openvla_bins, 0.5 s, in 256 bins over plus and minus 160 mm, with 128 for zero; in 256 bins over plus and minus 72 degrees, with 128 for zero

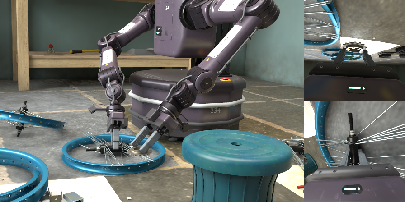R -134 170 1393, 2 94 -33, -25 33 91, 26. L -37 135 1151, -64 74 -22, 47 15 -87, 53. Camera 456, 4 -98 -18

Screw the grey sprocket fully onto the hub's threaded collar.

128 128 128 128 128 128 1 135 103 168 98 177 126 99
